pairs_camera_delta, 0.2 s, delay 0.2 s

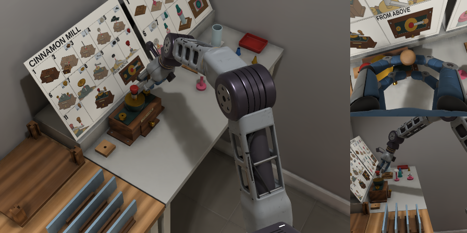R -84 -121 1508, -38 33 86, 72 -48 50, 15, tips 18 -15 131, 18 15 131, -18 12 130, -18 -13 130. Camera 1194, 1 -66 -75

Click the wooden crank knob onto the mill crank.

grip=+3 thumb thumb_x=+0 thumb_y=-2 thumb_z=+0 index index_x=+0 index_y=+2 index_z=+0 middle middle_x=+0 middle_y=+2 middle_z=+0 ring ring_x=+0 ring_y=-2 ring_z=+0
